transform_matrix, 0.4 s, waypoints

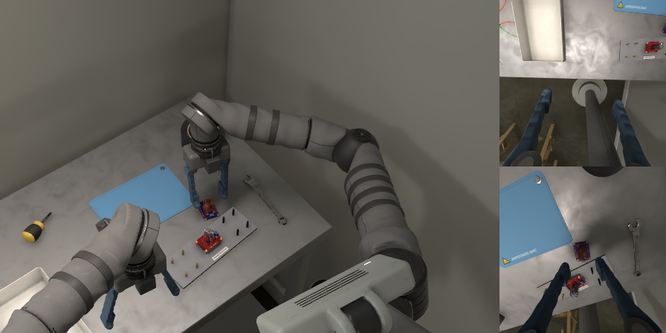R 546 -342 70, -14 7 -99, -46 -89 0, 53. L 415 26 231, 0 0 -100, -35 -94 0, 124. Camera -104 492 1542, 34 -52 -79, -79 -61 6
right matrix: 0.876 -0.461 -0.137 0.546 -0.456 -0.887 0.073 -0.342 -0.156 -0.002 -0.988 0.070; gripper: 0.053
left matrix: 0.935 -0.354 0.000 0.415 -0.354 -0.935 -0.001 0.026 0.000 0.001 -1.000 0.231; gripper: 0.124

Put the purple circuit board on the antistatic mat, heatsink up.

right matrix: 0.873 -0.468 -0.138 0.546 -0.462 -0.884 0.075 -0.343 -0.157 -0.002 -0.988 0.015
